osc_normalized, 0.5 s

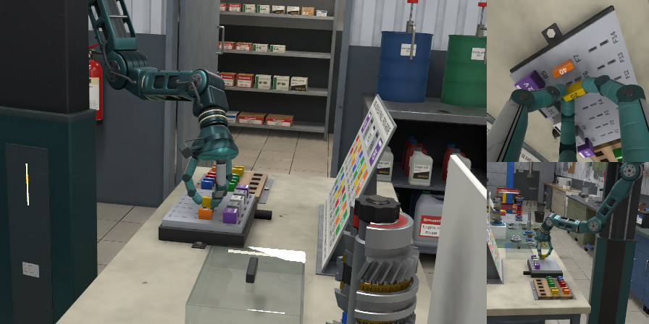R -126 -440 82, 0 0 -100, 75 66 0, 18, tips 0 -10 152, 25 14 152, -10 6 152. Base. Camera -1278 -896 480, 92 31 -25, 33 -94 5

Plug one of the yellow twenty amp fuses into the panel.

[-0.005, 0.006, -0.051, -0.071, -0.038, 0.014, 0.97, 0.000, 0.000, 0.000, 0.000, 0.000, 0.000, 0.000, 0.000, 0.000, 0.000, 0.000, 0.000]
